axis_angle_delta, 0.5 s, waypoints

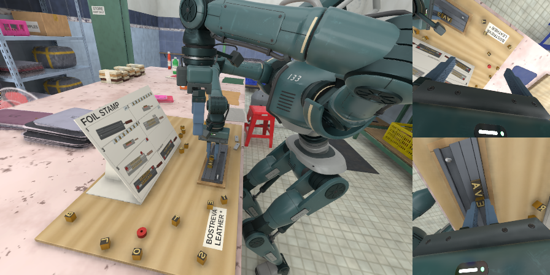R 375 58 61, 1 1 -100, 96 -28 1, 17. L 454 265 308, 0 0 -100, 0 100 0, 110. Base. Camera 476 671 480, -10 -87 -48, -99 9 6

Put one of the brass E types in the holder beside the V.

right position: 0.1 0.3 -1.2; rotation: 0.70 -0.38 -0.61 0.1; gripper: 0.9
left position: 0.0 0.0 0.0
base: 0.1 0.0 0.0
